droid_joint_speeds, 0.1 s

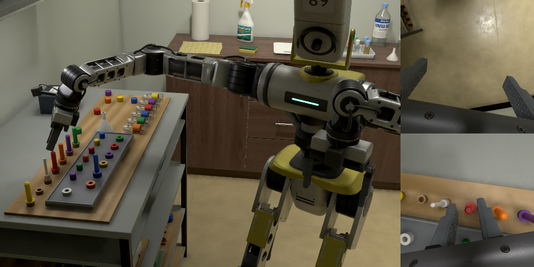R joints 109 81 -106 79 -104 74 42, 464 -607 977, 31 -29 -91, -68 -73 0, 28. L joints 110 50 -86 116 110 -101 69, 362 179 1061, 0 0 -100, 0 100 0, 110. Torso joints 382. Base. Camera 1214 410 1607, -74 -50 -45, -56 83 1

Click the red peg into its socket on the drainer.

[-0.21, 0.00, -0.06, 0.02, 0.00, -0.25, 0.09, 0.74, 0.00, -0.01, 0.00, 0.00, 0.00, 0.00, 0.00, 0.00, 0.000, 0.000, 0.000, 0.00]
